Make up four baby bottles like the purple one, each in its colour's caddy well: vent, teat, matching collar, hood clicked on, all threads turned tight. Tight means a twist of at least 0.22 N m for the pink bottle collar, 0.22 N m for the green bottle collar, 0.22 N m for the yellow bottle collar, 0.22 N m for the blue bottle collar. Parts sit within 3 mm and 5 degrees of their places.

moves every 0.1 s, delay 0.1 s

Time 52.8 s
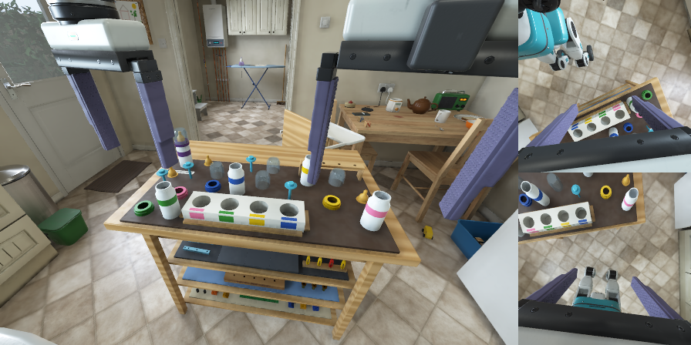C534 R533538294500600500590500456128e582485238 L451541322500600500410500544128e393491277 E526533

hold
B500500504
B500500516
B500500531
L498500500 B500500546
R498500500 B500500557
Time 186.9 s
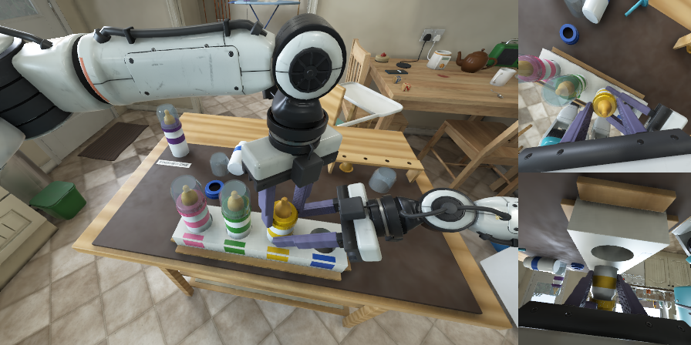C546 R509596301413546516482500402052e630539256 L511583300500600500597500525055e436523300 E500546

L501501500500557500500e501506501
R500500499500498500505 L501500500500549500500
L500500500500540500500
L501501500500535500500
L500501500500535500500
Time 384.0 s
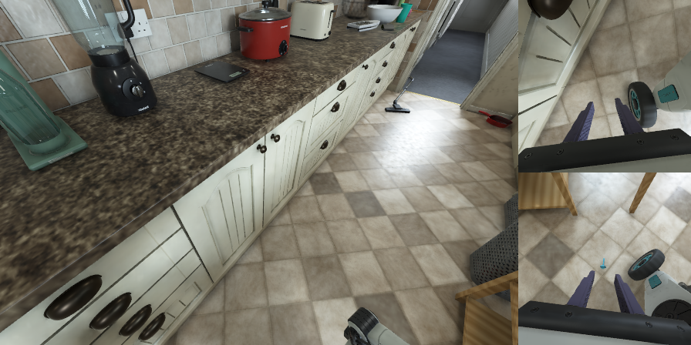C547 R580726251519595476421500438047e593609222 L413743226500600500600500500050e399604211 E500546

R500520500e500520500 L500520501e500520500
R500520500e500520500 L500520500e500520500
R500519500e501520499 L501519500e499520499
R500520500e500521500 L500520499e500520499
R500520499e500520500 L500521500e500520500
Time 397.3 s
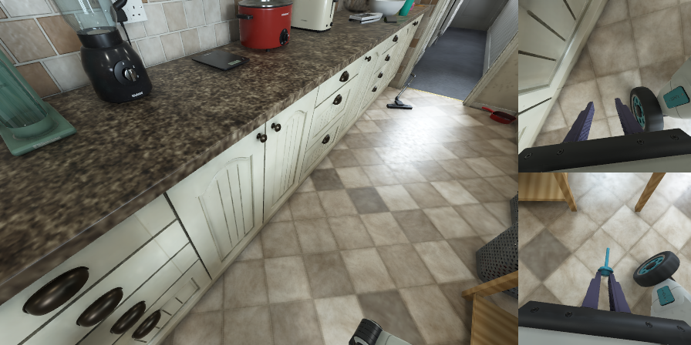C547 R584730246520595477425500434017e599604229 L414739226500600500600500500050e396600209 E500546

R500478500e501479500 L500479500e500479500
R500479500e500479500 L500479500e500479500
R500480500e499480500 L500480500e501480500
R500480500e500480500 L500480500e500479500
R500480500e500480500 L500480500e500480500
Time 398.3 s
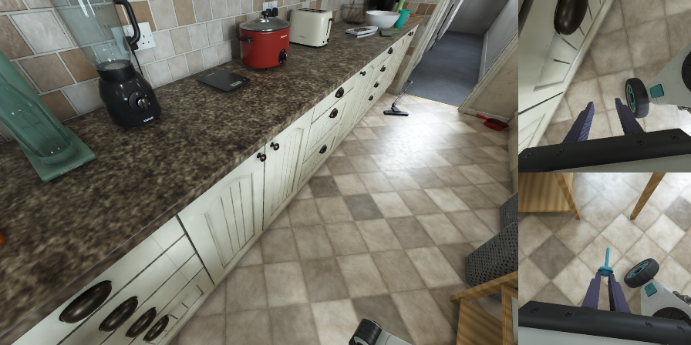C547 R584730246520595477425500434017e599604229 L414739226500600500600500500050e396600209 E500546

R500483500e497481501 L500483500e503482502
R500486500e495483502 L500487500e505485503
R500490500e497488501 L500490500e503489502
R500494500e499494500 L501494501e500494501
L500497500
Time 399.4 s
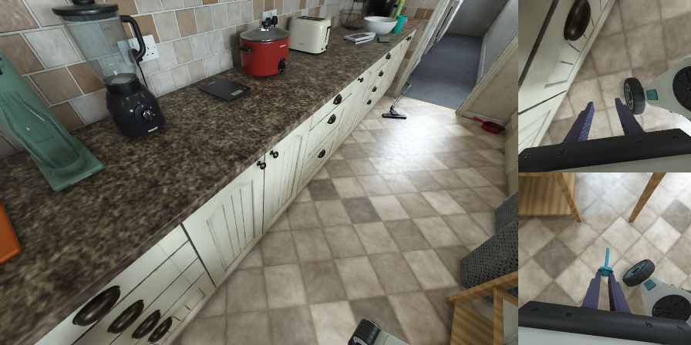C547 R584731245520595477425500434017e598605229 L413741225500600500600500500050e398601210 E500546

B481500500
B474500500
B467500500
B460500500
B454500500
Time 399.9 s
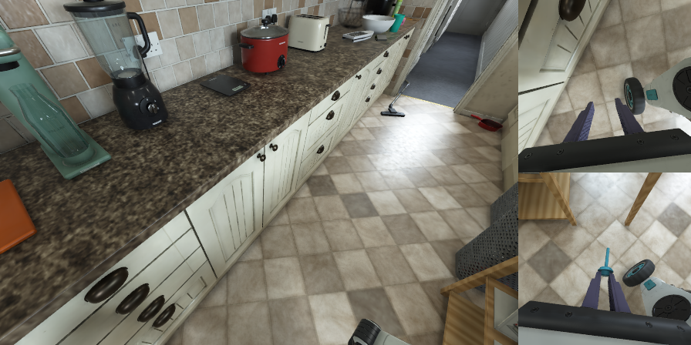C547 R584731246520595477425500434017e598605229 L413741225500600500600500500050e397601210 E500546

B448500500
B444500500
B439500500
B436500500
B433500501
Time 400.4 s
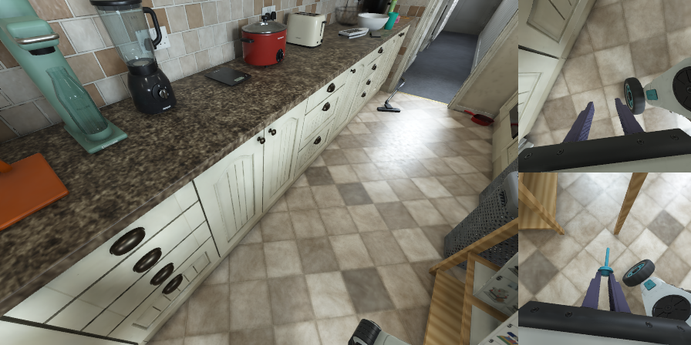C547 R584731246520595477425500434017e598605229 L413741226500600500600500500050e397601210 E500546

B431500501
B429500500
B428500500
B429500500
B430500500
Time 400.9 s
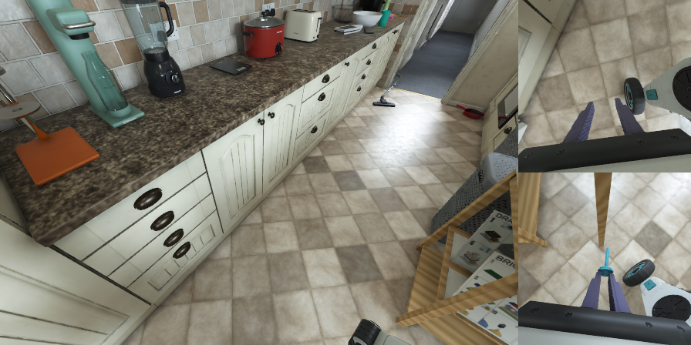C547 R584731246520595477425500434017e598605233 L413741226500600500600500500050e397601214 E500546

B432500500
B435500500
B439500500
B443500500
B448500500
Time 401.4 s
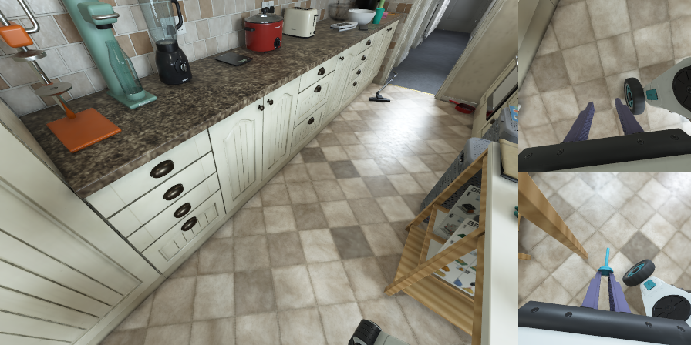C546 R584731246520595477425500434017e598605232 L413741226500600500600500500050e398601213 E500546

B453500500
B459500501
B466500501
B473500500
B481500499
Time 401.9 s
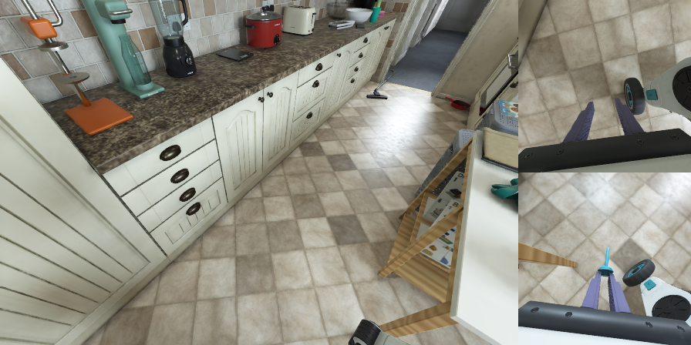C546 R584731246520595477425500434017e598605229 L413741226500600501600500500050e398601210 E500546

B488500500
hold
B499500506
B500500515
B500500525
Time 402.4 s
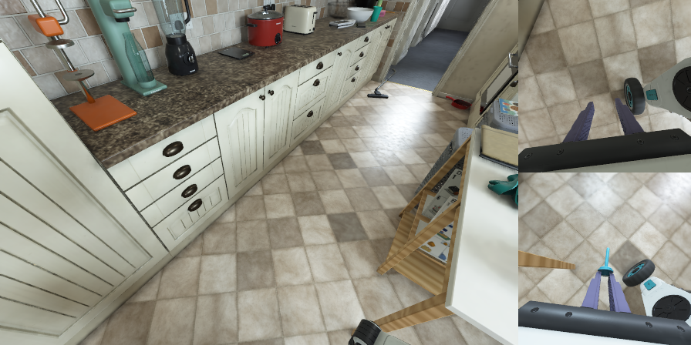C547 R584731246520595477425500434017e598605229 L413740226500600500600500500050e397601210 E500546

B500500535
R499500501 L500500499 B500500545
B500500554
B500500561
B499500568
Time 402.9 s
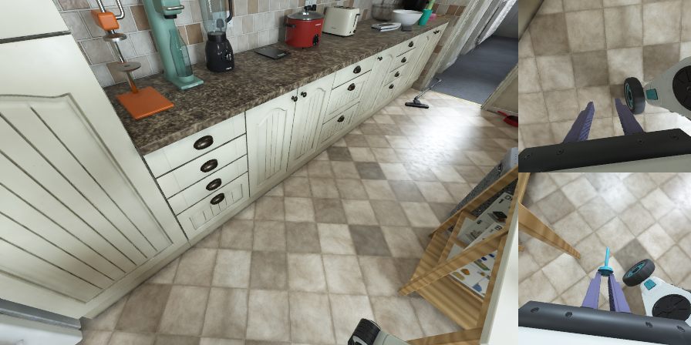C547 R584731246520595477425500434017e597605229 L413740225500600500600500500050e397601210 E500546

B499500573
B500500576
B500500578
L500500500 B500500579
B500500579
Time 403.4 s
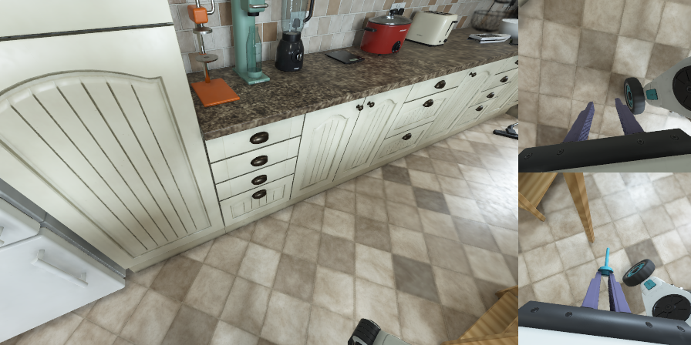C547 R583731246520595477425500434017e598605226 L413740225500600500600500500050e397601213 E500546

B500500577
B500500573
B500500568
B500500561
B500500554
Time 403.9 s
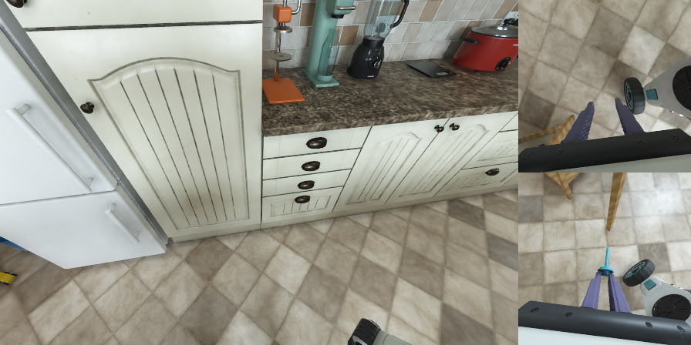C547 R584731246520595477425500434017e597605229 L413740225500600500600500500050e397601210 E500546

B500500546
B500500537
B500500526
L500500501 B500500516
R501500499
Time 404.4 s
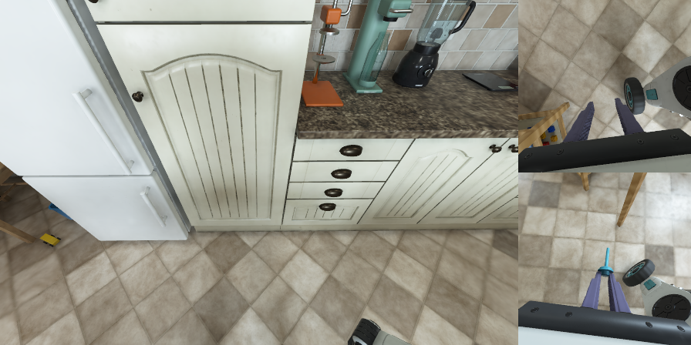C547 R584731246520595477425500434017e598605229 L414741225500600500600500500050e397601210 E500546

B496500501
B488500499
B480500500
B472500500
B465500500
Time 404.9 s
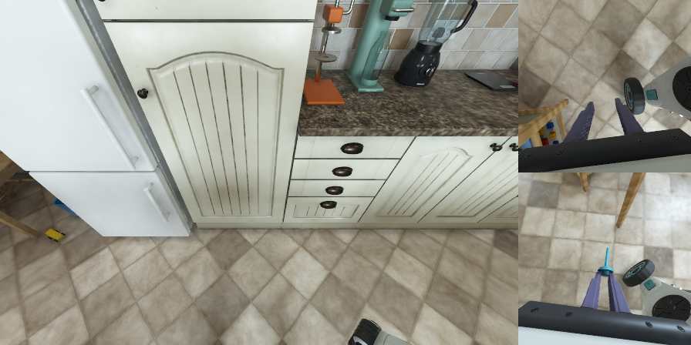C547 R584731246520595477425500434017e598605229 L414740225500600500600500500050e397601210 E500546

B458500500
B452500500
B446500500
B442500500
B438500500
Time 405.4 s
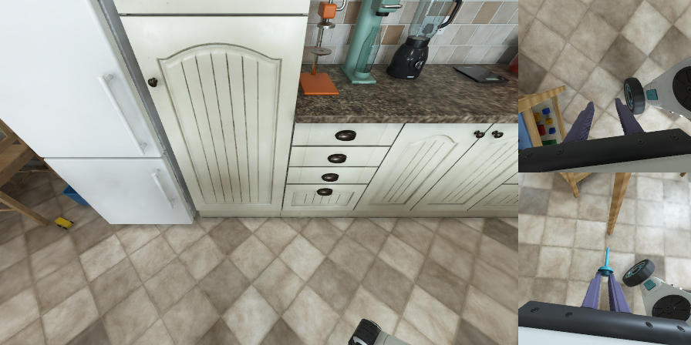C547 R584731246520595477425500434017e598605229 L413740226500600500600500500050e397601210 E500546

B434500500
B431500499
B430500499
B429500500
B429500500
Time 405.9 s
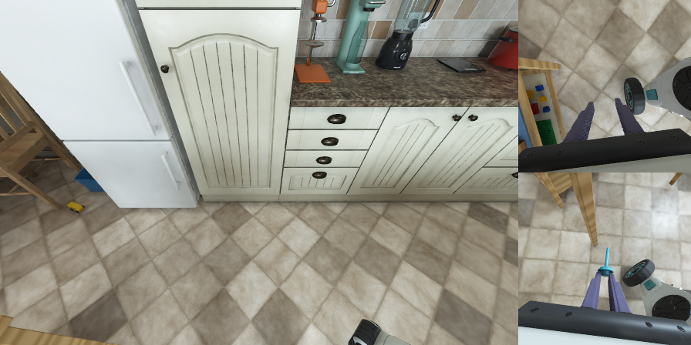C547 R584731246520595477425500434017e598605229 L413740226500600500600500500050e397601210 E500546

B430500500
B432500500
B435500500
B439500499
B443500499
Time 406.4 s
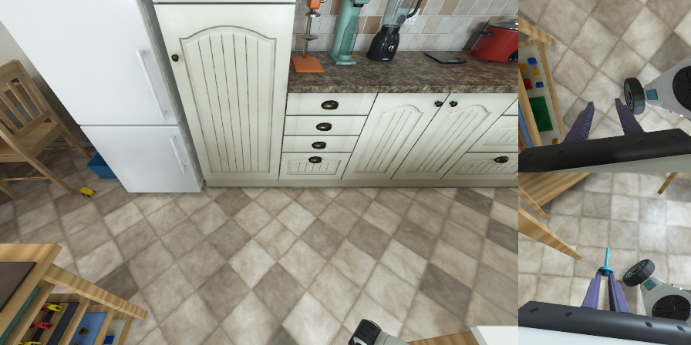C546 R584731246520595477425500434017e598605233 L413741226500600500600500500050e397601213 E500546

B448500500
B453500500
B460500500
B467500500
B474500500
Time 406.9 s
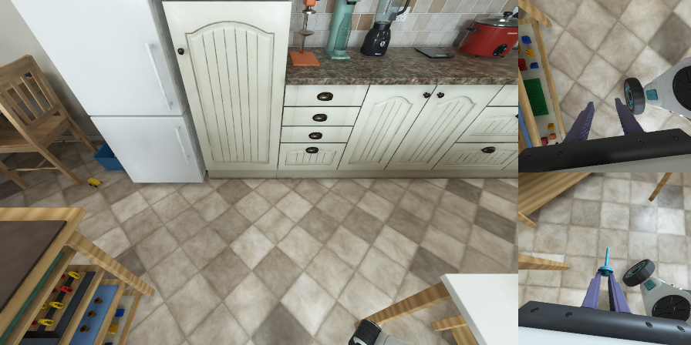C546 R584731246520595477425500434017e598605231 L413741226500600501600500500050e397601212 E500546

B482500500
B490500500
hold
hold
hold
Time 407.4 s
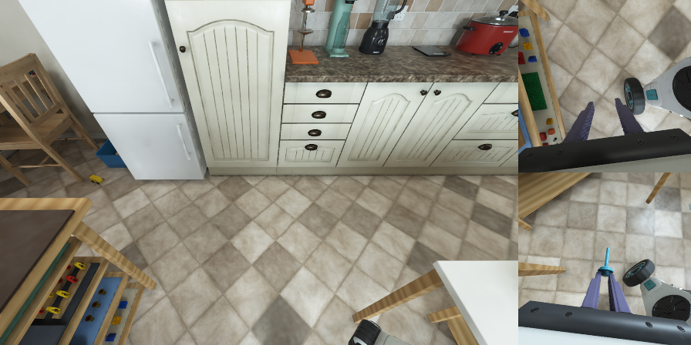C547 R584731246520595477425500434017e598605229 L414741226500600500600500500050e397601210 E500546

B499500505
B499500515
B499500527
L500500499 B500500539
R500500501 B500500549
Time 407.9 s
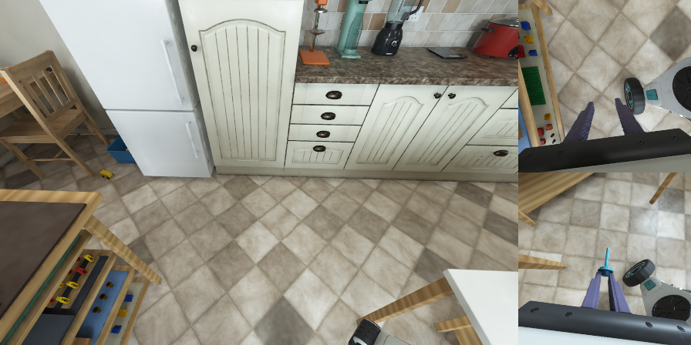C547 R584731246520595477425500434017e598605229 L413740226500600500600500500050e397601210 E500546

B500500558
B500500566
B500500572
B500500575
B500500576
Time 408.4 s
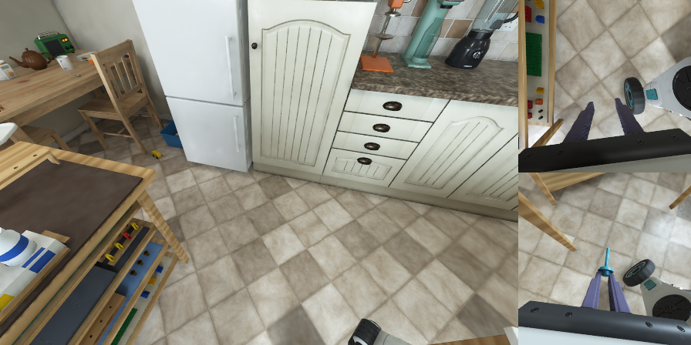C547 R584731246520595477425500434017e598605229 L413740225500600500600500500050e397601210 E500546

B500500576
B500500574
B500500570
B500500563
B500500554
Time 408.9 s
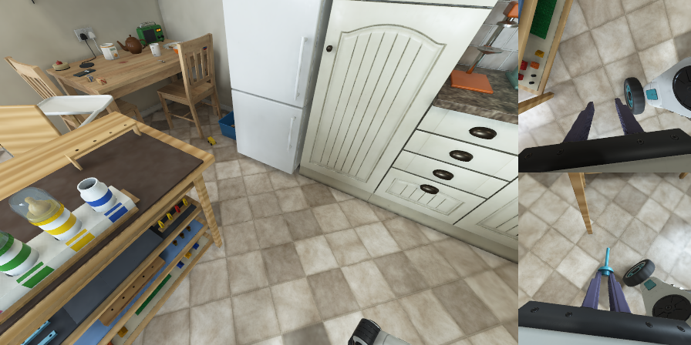C547 R584731246520595477425500434017e598605229 L413740225500600500600500500050e397601210 E500546

B500500545
B500500534
B500500522
B500500510
R500500499 L500500501
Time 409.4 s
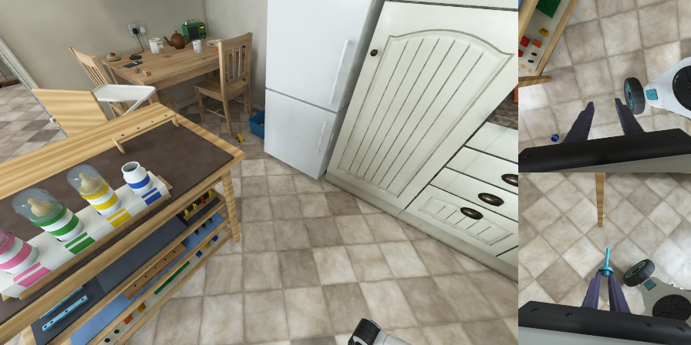C547 R584731246520595477425500434017e598605229 L414740225500600500600500500050e397601210 E500546

hold
hold
hold
R498498505502501501500
R494495512505502503500
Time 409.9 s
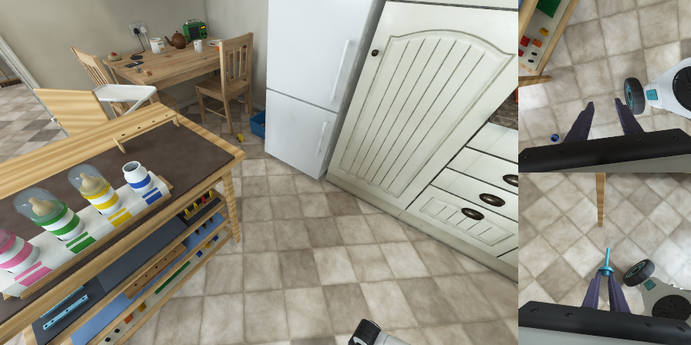C547 R583731247519596478424500435017e598604229 L414741226500600500600500500050e397601210 E500546

R490491523509504506500
R486486532513506508500
R484481537515507509500
R485478537515507509500
R486476536513506509500
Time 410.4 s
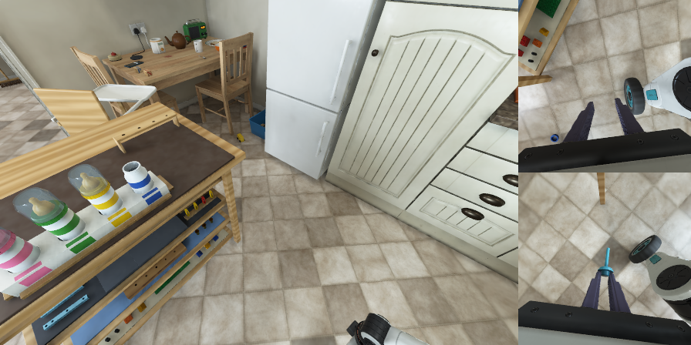C547 R577724261506600497418503442017e605601227 L413741226500600500600500500050e397601210 E500546

R486474535513506509500
R488471534512506509500
R489469533512506509500
R490468531511506508500
R491467529510506507500
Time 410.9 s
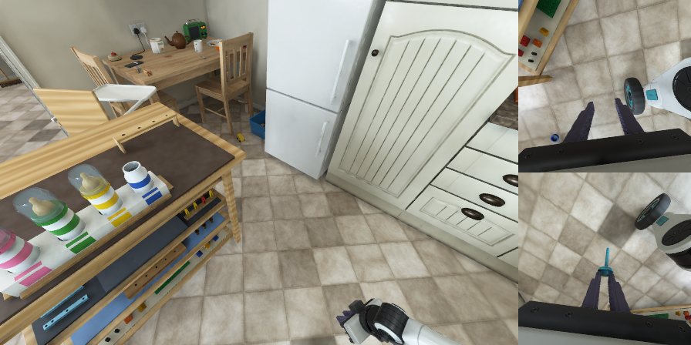C547 R570706281490597522411501454017e614593222 L413740226500600500600500500050e397601210 E500546

R492465531509505507500
R494464533509505507500
R496464536510506506500
R497463539510507505500
R498462542510507504500
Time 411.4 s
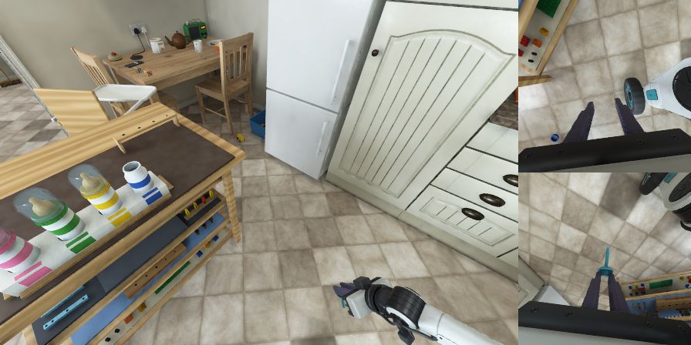C547 R567688298483591538407498463017e618589221 L413740226500600500600500500050e397601210 E500546

R499460543510507503500e502498506
R500459543510507502500e501499507
R500458544510506502500
R500457542510505502500
R500456540510505502500
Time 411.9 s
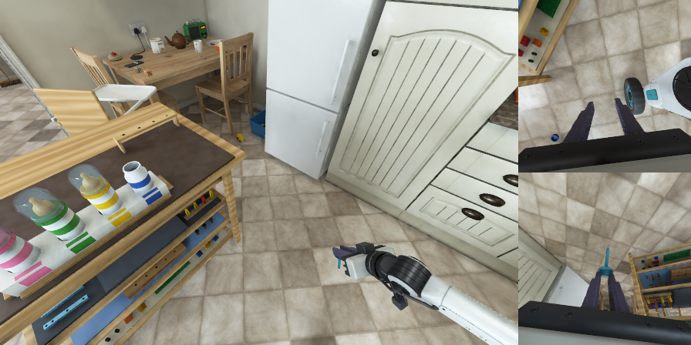C547 R567666322484581556403499474017e619588224 L413740226500600500600500500050e397601210 E500546

R499456535509505502500
R498455532509504502500
R497455527508502501500e502496512
R496454522507501501500
R495454518506500501500
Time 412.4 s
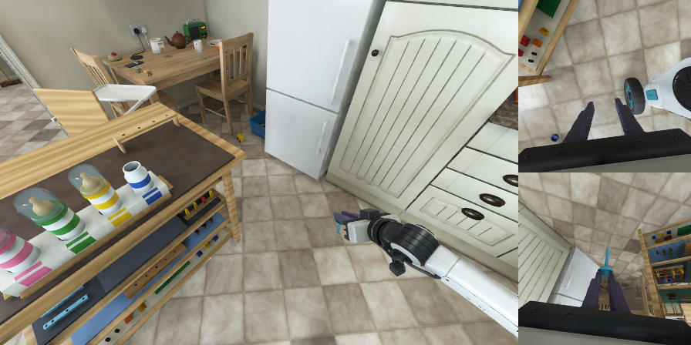C547 R566641339486571570402500481017e618588230 L413741226500600500600500500050e397601210 E500546

R495453516506500501500
R495451515505500501500
R495451514505500501500
R496449514505500501500
R496448513505500501500e502490519
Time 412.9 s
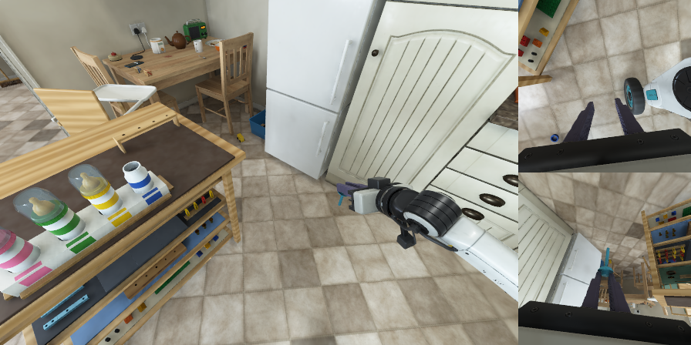C547 R564615347485563576402500481017e620585237 L413741226500600500600500500050e397601210 E500546

R496447512504500501500e502489521
R496447510504500500500e500489522
R496446509504500500500
R496446508503500501500
R497452506503500501500
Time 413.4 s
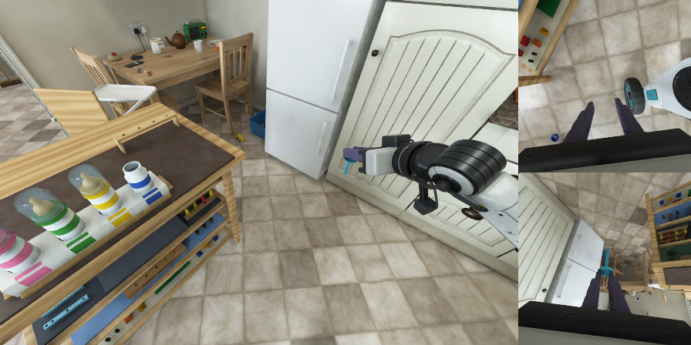C547 R561583353485557581402500481017e620578251 L413741226500600500600500500050e398601210 E500546

R498459505
R499467503501500501500
R499475502501500501500
R499483501
R500490501
